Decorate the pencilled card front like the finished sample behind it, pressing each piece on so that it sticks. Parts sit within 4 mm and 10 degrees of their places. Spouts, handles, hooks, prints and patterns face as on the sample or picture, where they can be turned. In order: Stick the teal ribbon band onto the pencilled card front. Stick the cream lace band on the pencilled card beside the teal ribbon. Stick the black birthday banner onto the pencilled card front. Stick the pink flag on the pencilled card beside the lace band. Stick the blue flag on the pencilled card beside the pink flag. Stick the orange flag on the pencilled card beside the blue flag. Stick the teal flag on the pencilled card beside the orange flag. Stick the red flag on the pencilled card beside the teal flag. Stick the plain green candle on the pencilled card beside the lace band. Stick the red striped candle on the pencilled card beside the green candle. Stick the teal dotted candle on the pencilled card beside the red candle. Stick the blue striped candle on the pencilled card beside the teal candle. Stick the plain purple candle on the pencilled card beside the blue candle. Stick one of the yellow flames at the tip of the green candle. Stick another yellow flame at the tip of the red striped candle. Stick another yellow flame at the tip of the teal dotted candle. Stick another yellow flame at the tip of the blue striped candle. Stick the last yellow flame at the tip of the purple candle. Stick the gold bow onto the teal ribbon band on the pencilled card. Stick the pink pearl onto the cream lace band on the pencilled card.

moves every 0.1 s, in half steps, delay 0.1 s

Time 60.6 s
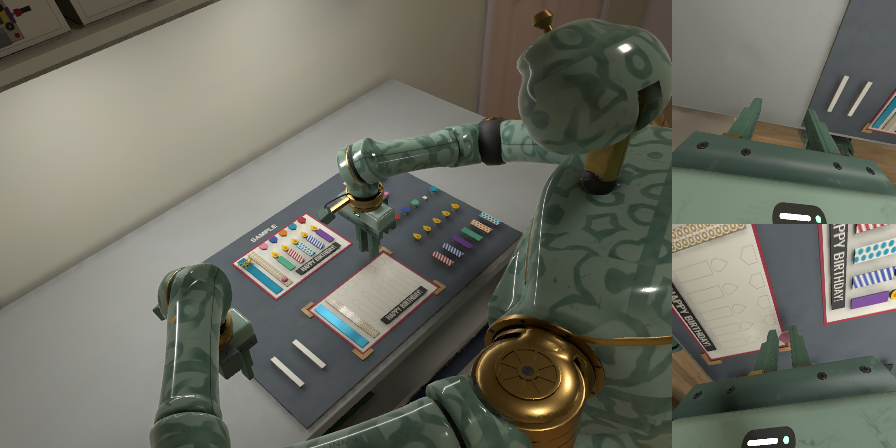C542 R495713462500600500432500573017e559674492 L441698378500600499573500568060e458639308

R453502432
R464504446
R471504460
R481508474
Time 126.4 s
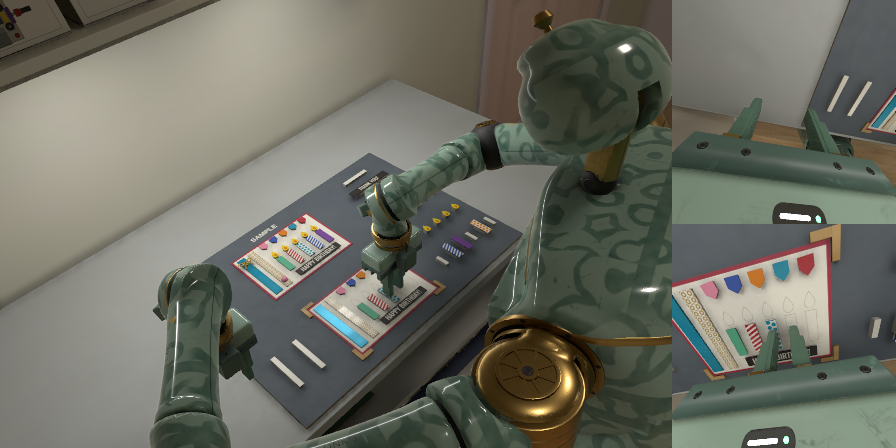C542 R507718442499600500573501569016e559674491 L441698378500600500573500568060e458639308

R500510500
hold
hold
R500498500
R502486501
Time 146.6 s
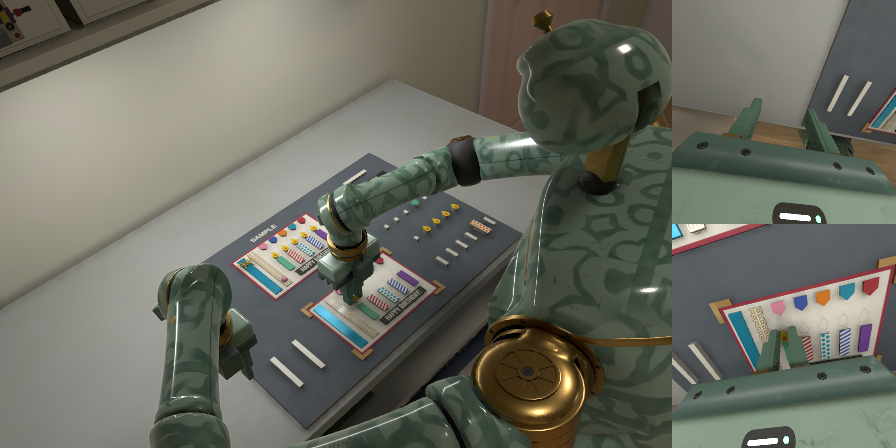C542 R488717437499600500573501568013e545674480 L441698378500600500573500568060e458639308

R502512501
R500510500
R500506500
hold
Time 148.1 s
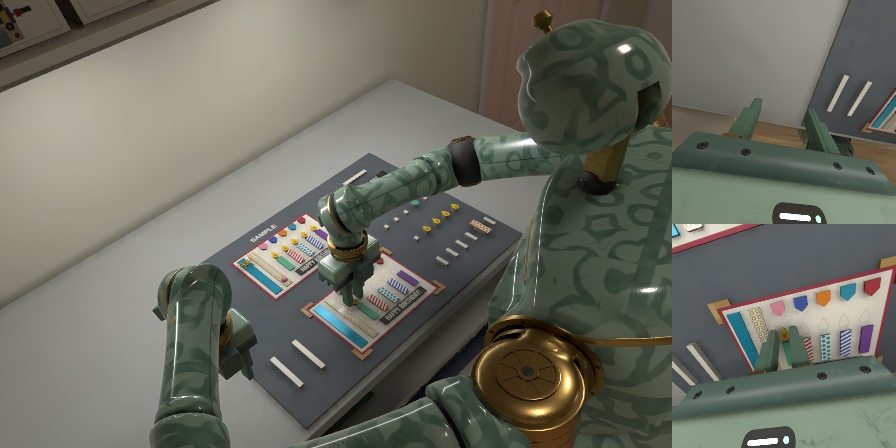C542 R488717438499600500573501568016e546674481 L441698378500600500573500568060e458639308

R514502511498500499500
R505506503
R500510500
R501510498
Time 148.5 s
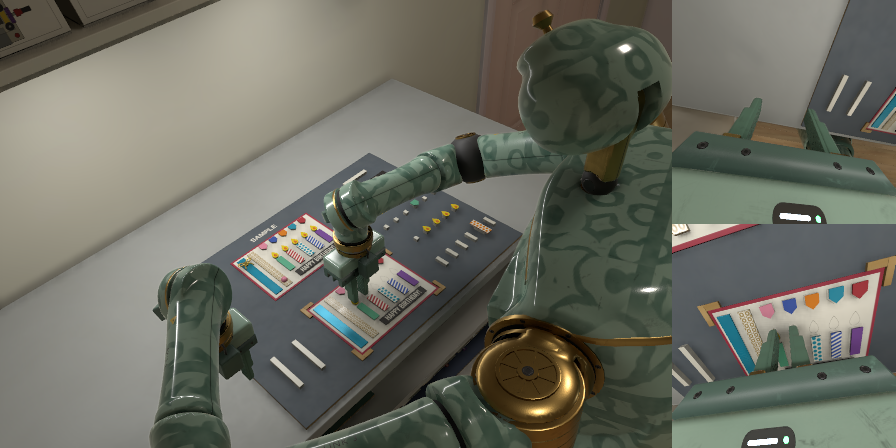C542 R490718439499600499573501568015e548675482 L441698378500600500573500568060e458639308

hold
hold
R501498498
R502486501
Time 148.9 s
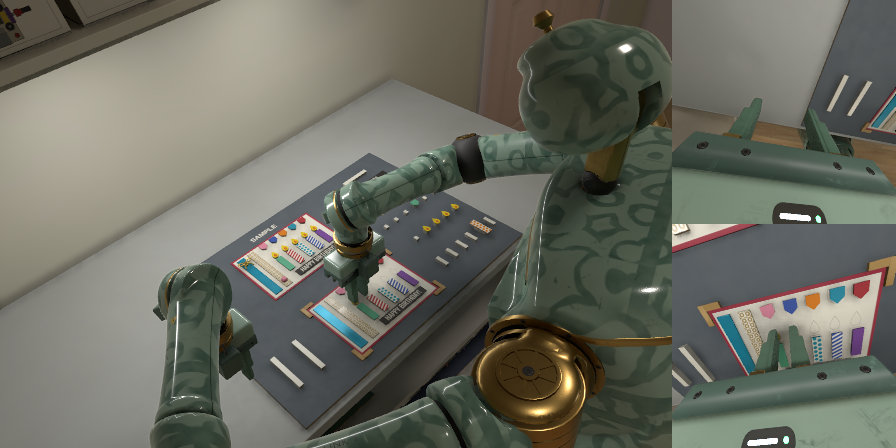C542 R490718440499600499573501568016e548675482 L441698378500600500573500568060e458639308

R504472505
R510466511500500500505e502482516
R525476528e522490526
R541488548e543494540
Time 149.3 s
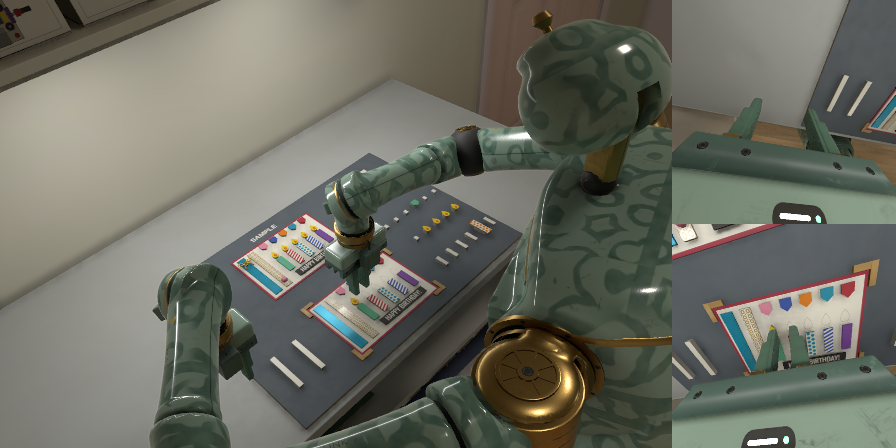C542 R491713441499600499573501568016e548672484 L441698378500600500573500568060e458639308

R554498563e563498550
R563500572e575500550
R566502575e581498547
R566502575e585494542
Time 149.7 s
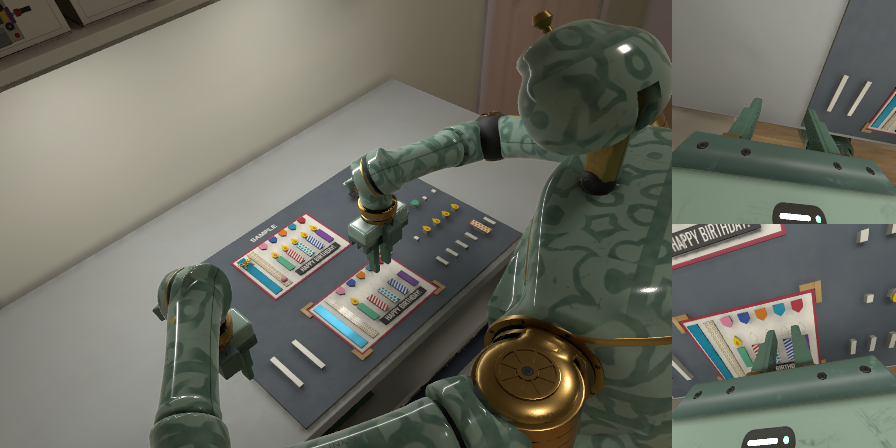C542 R503712455499600499573501568021e560671494 L441698378500600500573500568060e458639308

R566502575e588492537
R564502574e587490532
R558502568e581490526
R552502560e572488518
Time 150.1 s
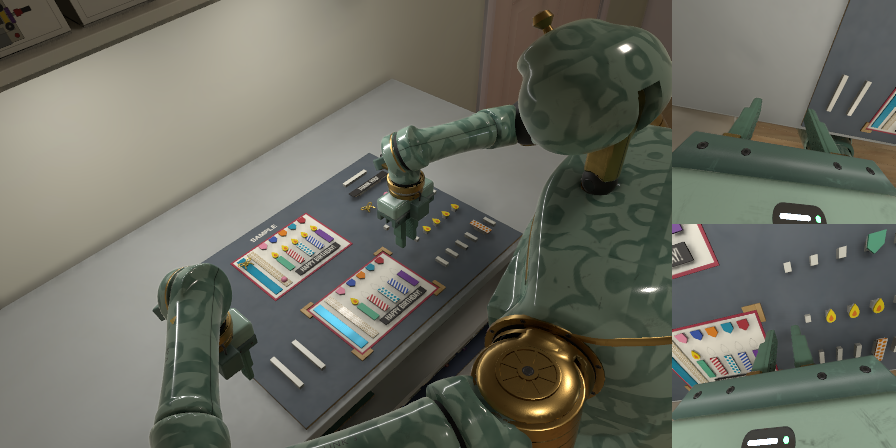C542 R517713471499600499573501568021e579670502 L441698378500600500573500568060e458639308

R542502549
R534504536
R523508524
R512510515
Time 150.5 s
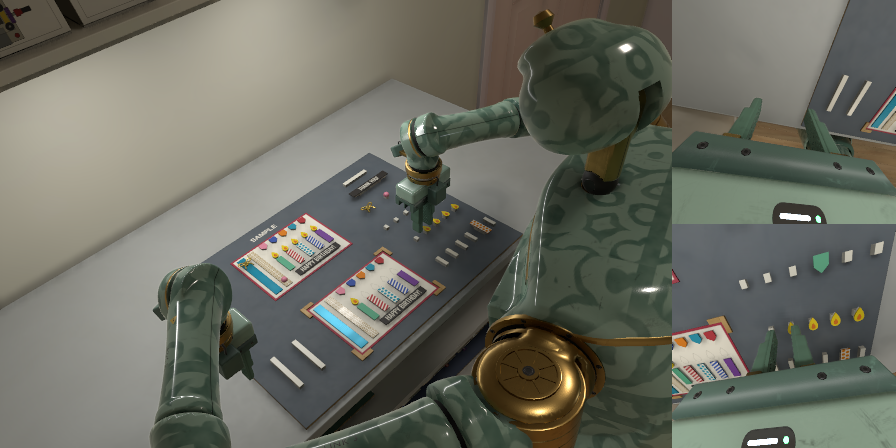C542 R525713481499600499573501569021e593667505 L441698378500600500573500568060e458639308

R507510507
hold
hold
R500500500
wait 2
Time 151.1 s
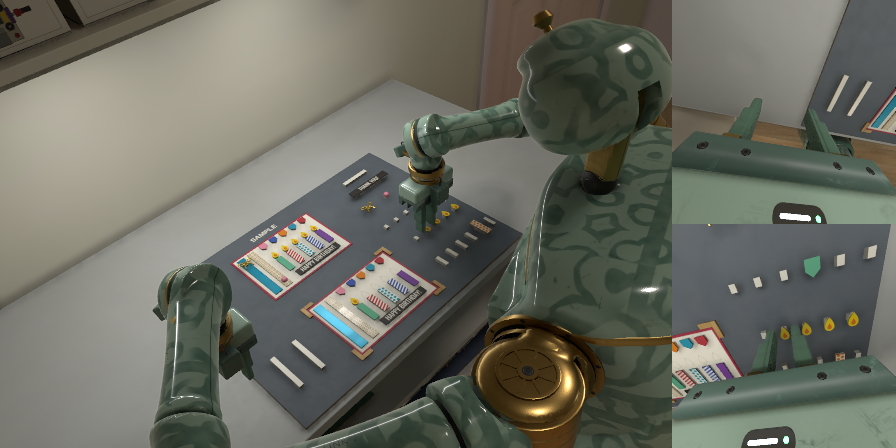C542 R527715482499600500573501568021e595667505 L441698378500600500573500568060e458639308

hold
R501506498
R501512498
R501510498
hold
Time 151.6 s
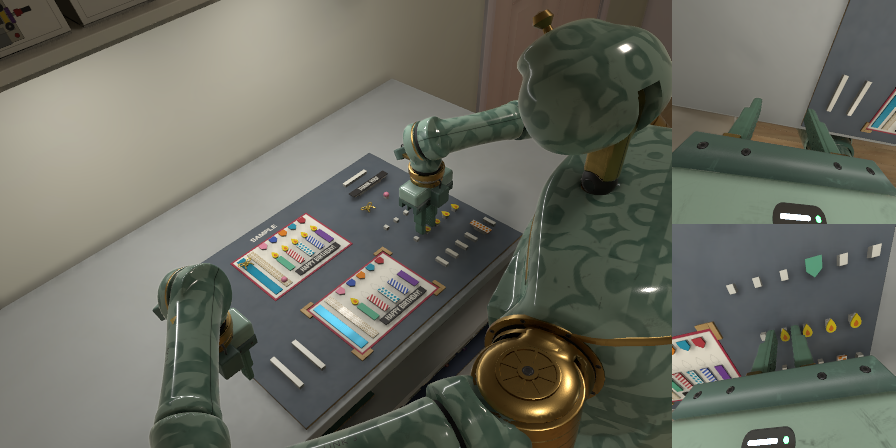C542 R527717482499600500573501569021e595668505 L441698378500600500573500568060e458639308

R500500500502500501500
R500500500502500501491
hold
hold
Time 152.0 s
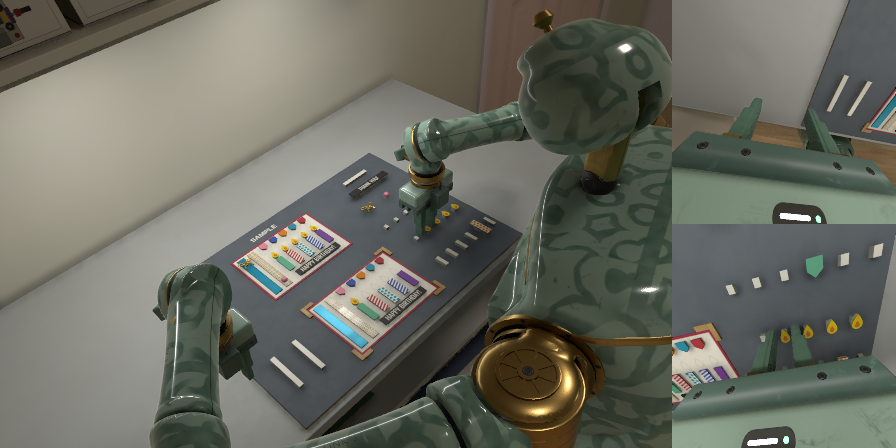C542 R527717482499600500573501569013e596669505 L441698378500600500573500568060e458639308

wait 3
R501492498
R501484498
R498474499
R493470493
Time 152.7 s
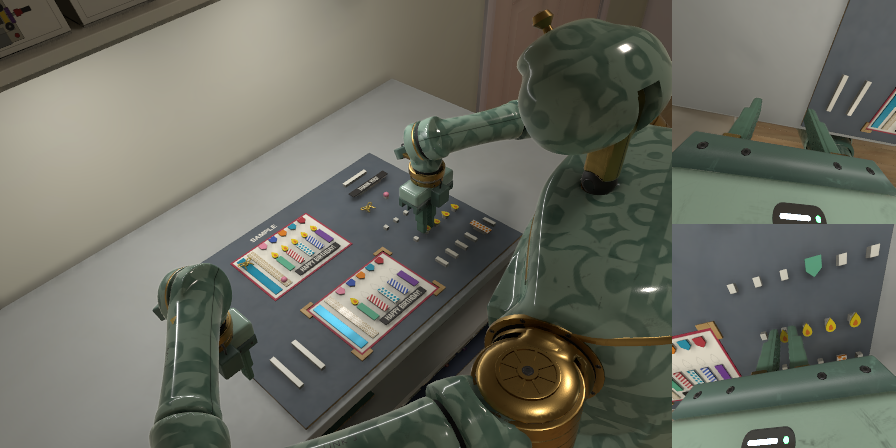C542 R526716482499600500573501568013e595668505 L441698378500600500573500568060e458639308

R478478474
R463490455
R451498440e428520482
R444504431e418522476
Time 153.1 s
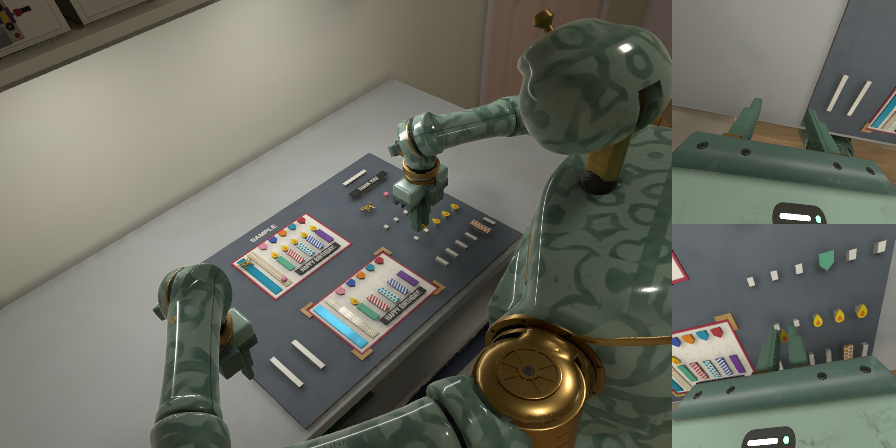C542 R521711475499600500573501569013e584668504 L441698378500600499573500568060e458639308

R441506429e417518470
R439506428e417514466
R439506428e421512461
R442506427e423512458
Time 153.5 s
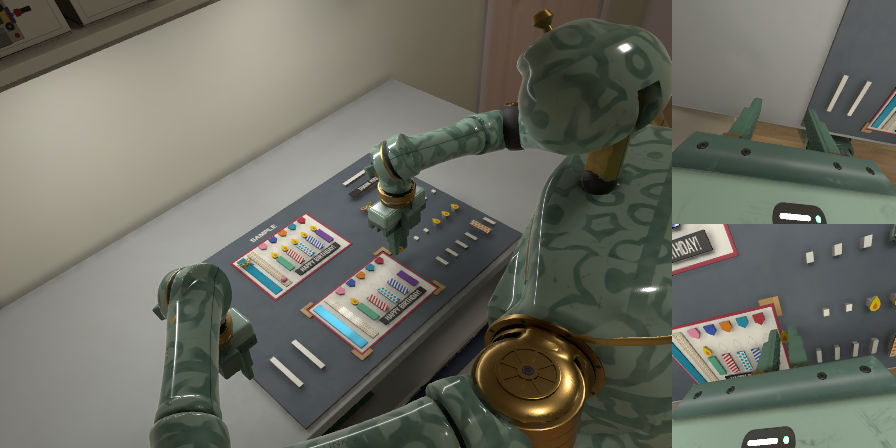C542 R509713462499600500573500568013e570671499 L441698378500600500573500568060e458639308

R447504435e432510458
R454504442e443508459
R464504453
R471506464
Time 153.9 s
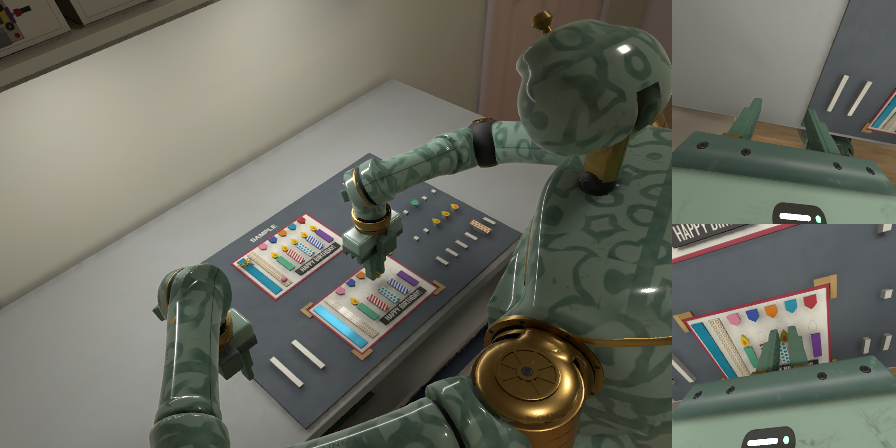C542 R497714447500600500573500568013e553673488 L441698378500600500573500568060e458639308

R482510476
R490510486
R495508492
R499504497
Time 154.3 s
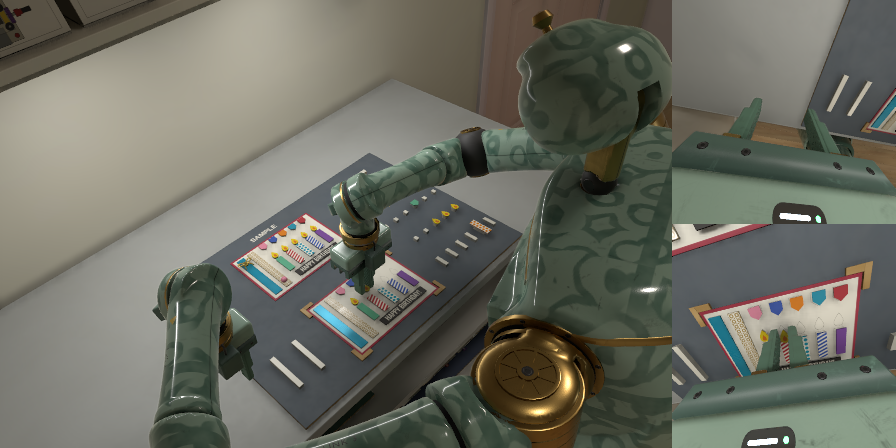C542 R493716442499600500573500568013e550674485 L441698378500600500573500568060e458639308

hold
R500500500
hold
hold
hold
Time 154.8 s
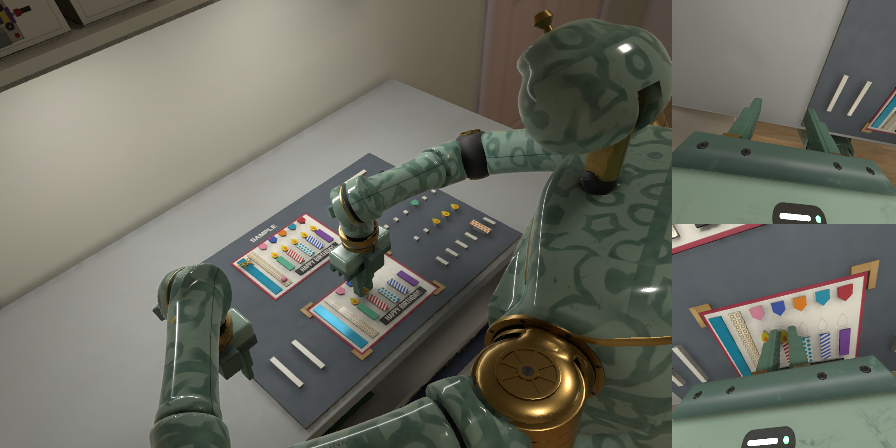C542 R493717442499600500573501568013e550674485 L441698378500600500573500568060e458639308

R501506498500496500500
R501510498500492500500
R501510498
R502508501500496500500
R502504501500498500500
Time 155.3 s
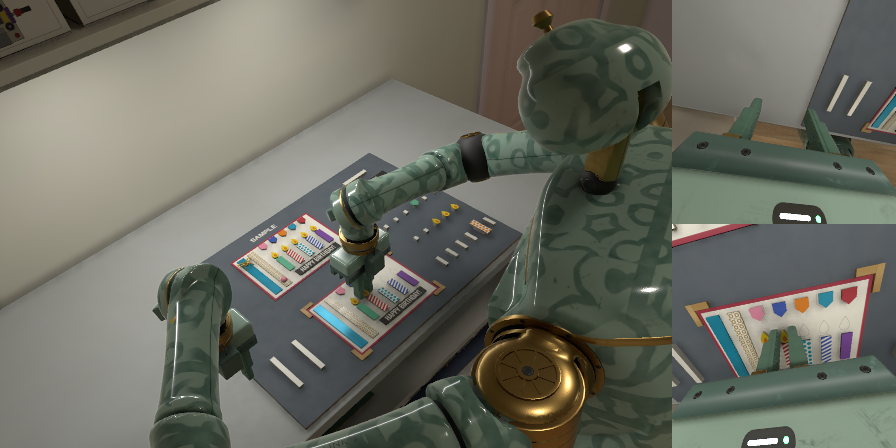C542 R493719442499600500571501571013e551676484 L441698378500600500573500568060e458639308

hold
hold
R502500501500500500503
hold
R500500500
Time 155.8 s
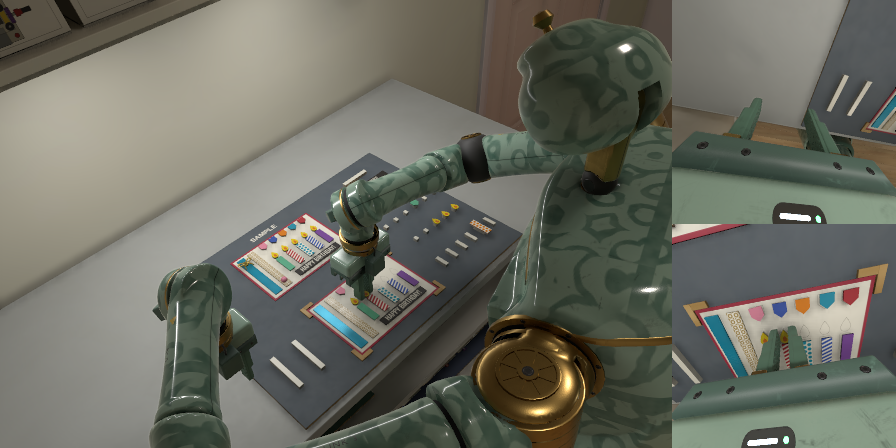C542 R493719442499600500570501572016e551676484 L441698378500600500573500568060e458639308

hold
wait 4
R500490500
R503482502500502500500
R511486509500506500500
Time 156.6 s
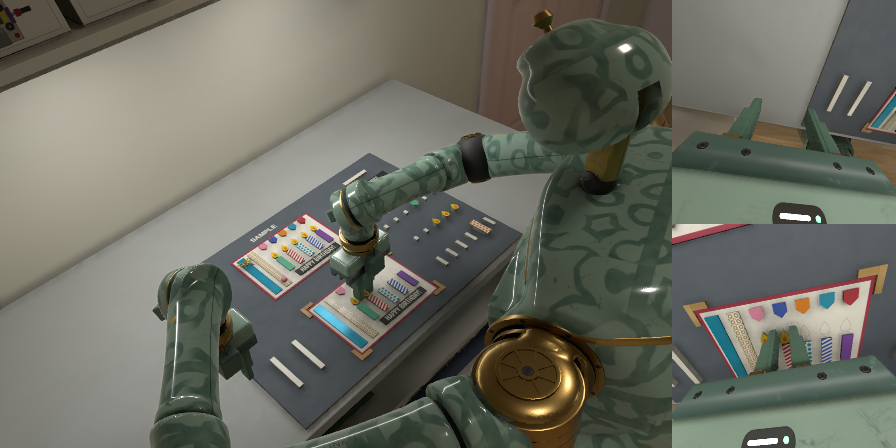C542 R493718442499600500570501572016e551675484 L441698378500600500573500568060e458639308

R517496514500508500500e516502512
R514502511500506500500
R507506504
R500510500
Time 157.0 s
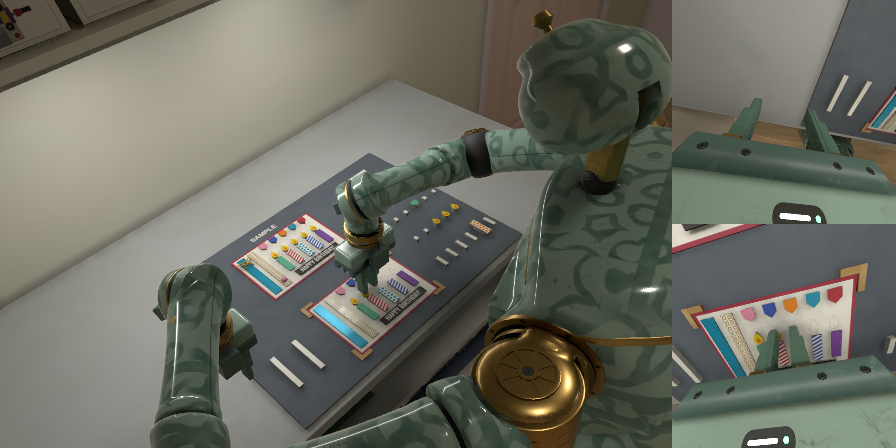C542 R495717444499600500573501569016e553675486 L441698378500600500573500568060e458639308

R500510500
R501508498
hold
hold
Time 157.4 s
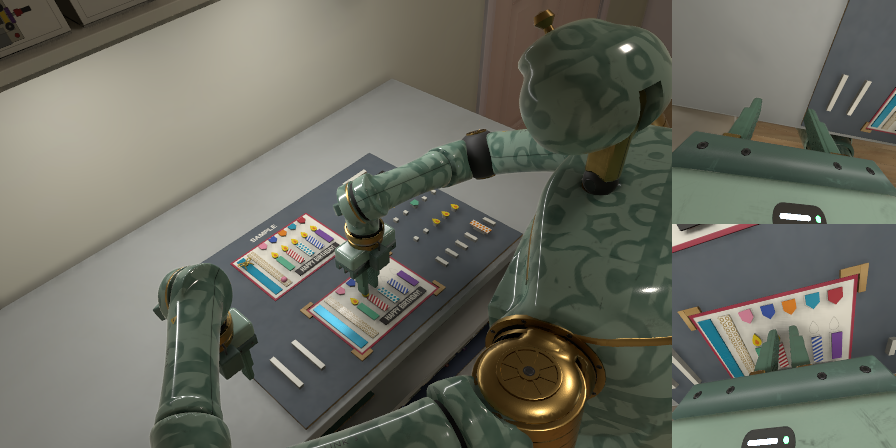C542 R495718444499600500573501568015e553676486 L441698378500600500573500568060e458639308

R501498498
R502486501
R504470505
R510466511500500500505
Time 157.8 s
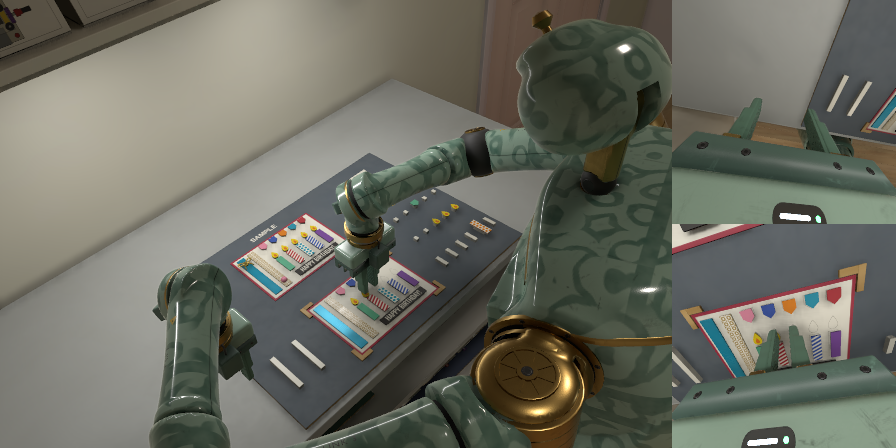C542 R495715445499600500573501568016e553673488 L441698378500600500573500568060e458639308

R527476529
R542490549e548496536
R556496565e568500542
R563500572e579498544
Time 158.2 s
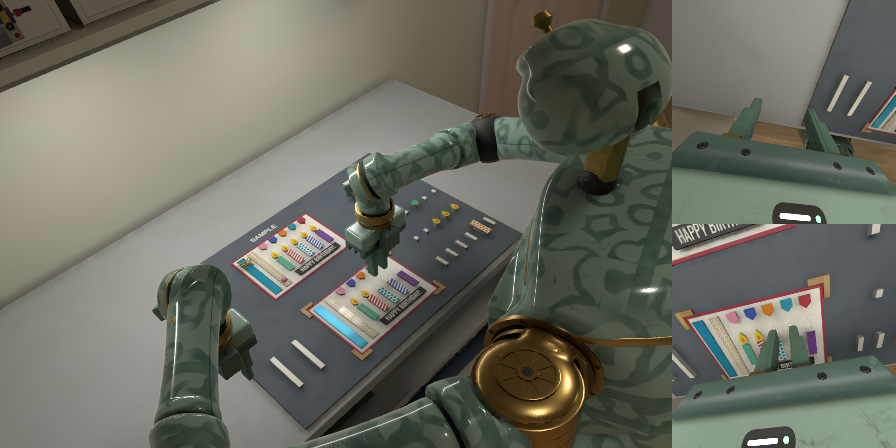C542 R503712454499600500573501568021e562671495 L441698378500600500573500568060e458639308

R566502575e586494541
R566502575e589494536
R566502575e590490530
R566502575e591486525
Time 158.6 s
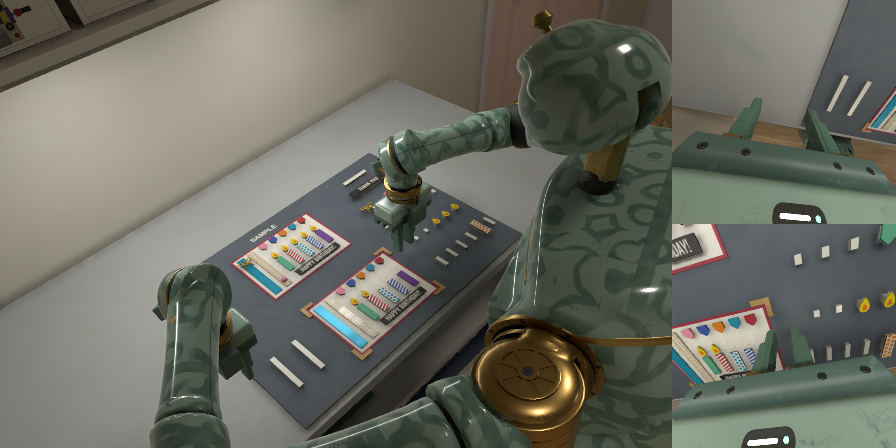C542 R517712470499600500573501568021e581670503 L441698378500600500573500568060e458639308

R562502571e584482518
R554502561
R542502549
R533504538
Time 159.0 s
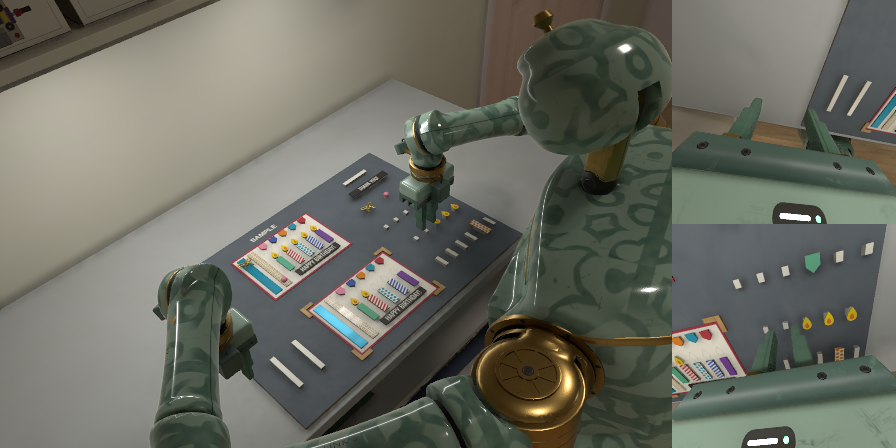C542 R529713483499600500573501569021e598666506 L441698378500600500573500568060e458639308

R523508524
R515512514
R507508507
R502504504
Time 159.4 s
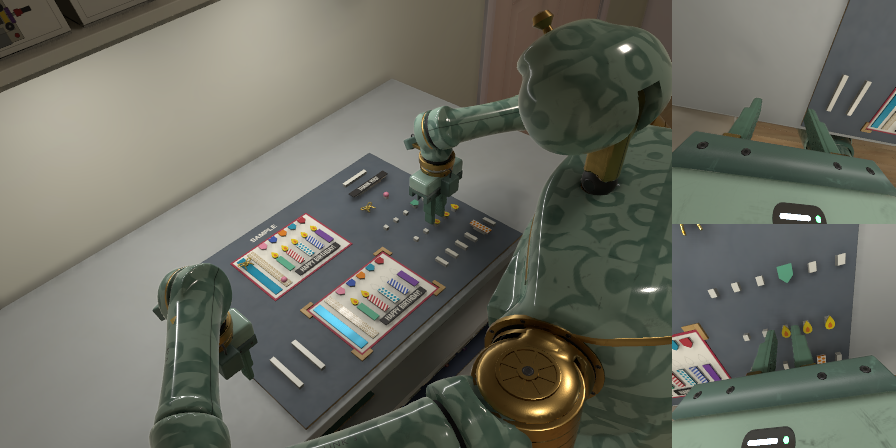C542 R532715487499600500573501569021e602665506 L441698378500600500573500568060e458639308

R500502500
hold
hold
hold
R501504498
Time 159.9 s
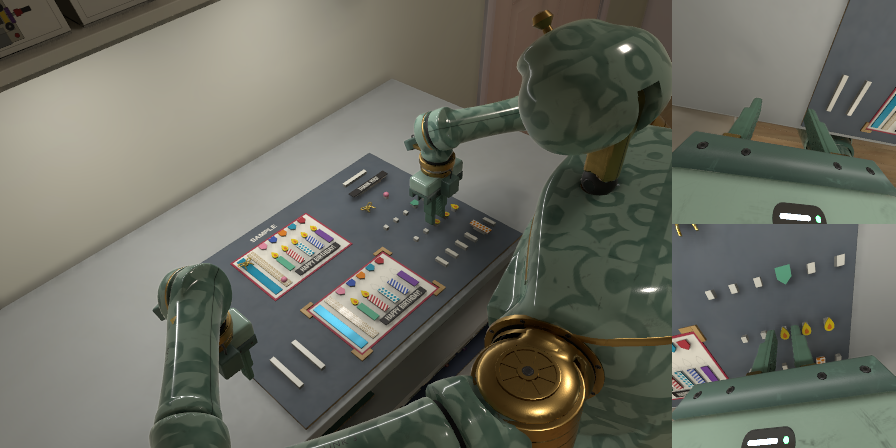C542 R532715487499600500573501569021e602665506 L441698378500600500573500568060e458639308

R501510498
R501510498
R501506498
hold
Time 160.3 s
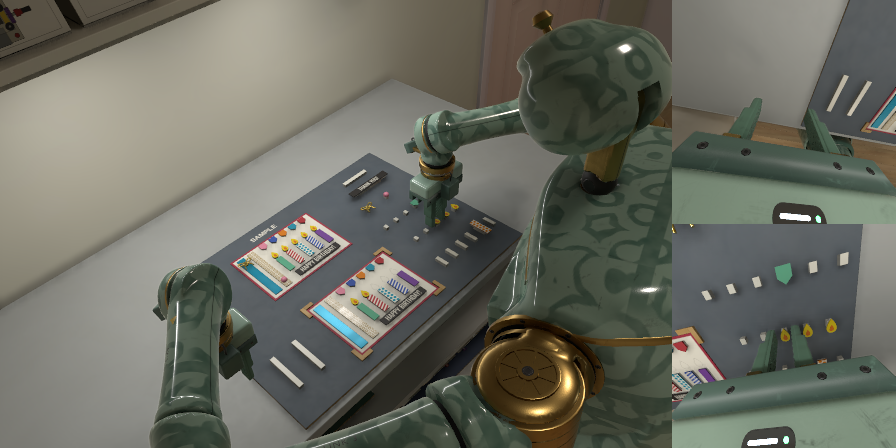C542 R532717487499600500573501569021e603666506 L441698378500600500573500568060e458639308

hold
R500498500500500500491
hold
hold
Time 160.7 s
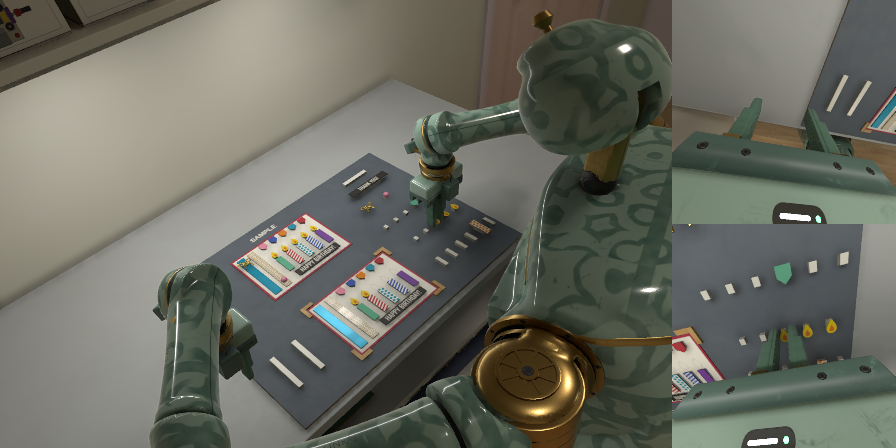C542 R532717487499600500573501569013e603666506 L441698378500600500573500568060e458639308

hold
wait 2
R502492501
R501484498
R498476496
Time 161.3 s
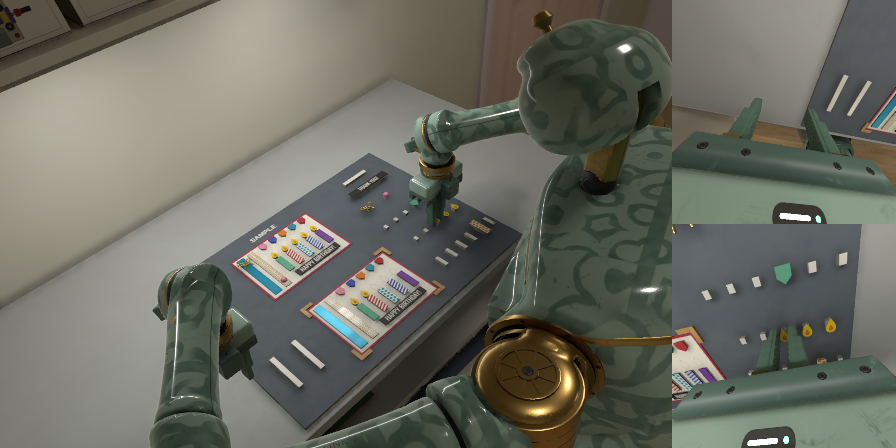C542 R532716487499600500573501568013e602666506 L441698378500600500573500568060e458639308

R492470490
R477478473
R461490454
R449500439e425526487
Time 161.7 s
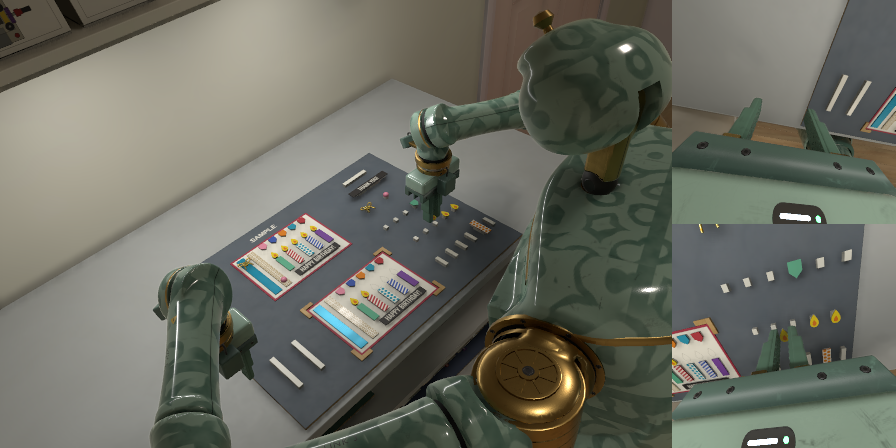C542 R529711483499600500573501569013e599664507 L441698378500600500573500568060e458639308

R442504432e416528482
R439506428e414524475
R439504428502500501500e414518471
R440504426e415516467
